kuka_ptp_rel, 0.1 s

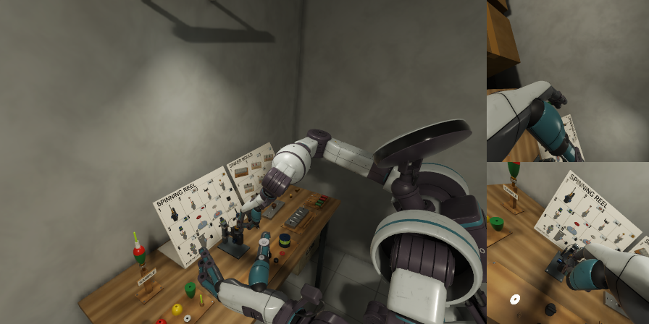R joints 136 11 -90 109 73 -95 95, 616 181 147, -16 -5 -99, 99 0 -16, 0, tips 45 96 117, 39 127 153, 7 50 80. L joints 29 43 74 134 89 -75 100, 447 529 411, 68 -72 12, -72 -65 23, 119, tips 21 14 152, 30 -130 154, 6 -130 154. Torso joints 294. Base. Camera 170 866 817, 54 -73 -41, -81 -58 -3

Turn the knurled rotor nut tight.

R: PTP_REL {A1 0.09, A2 0.37, A3 0.20, A4 0.95, A5 0.12, A6 -0.28, A7 0.53}
L: PTP_REL {A1 0.01, A2 0.05, A3 0.20, A4 0.22, A5 0.08, A6 -0.09, A7 0.19}
SET_base({forward 0.1, left 0.2, turn_left 0.07})
